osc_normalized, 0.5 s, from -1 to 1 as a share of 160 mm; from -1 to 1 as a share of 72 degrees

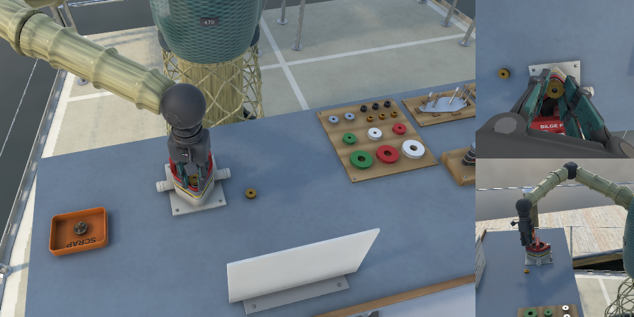R 756 -68 124, 0 0 -100, -25 -97 0, 25. Base. Camera 1305 -16 879, -62 6 -78, 10 100 0

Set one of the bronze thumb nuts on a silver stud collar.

[0.001, -0.002, -0.002, 0.000, 0.000, -0.769, 0.99, 0.000, 0.000, 0.000]
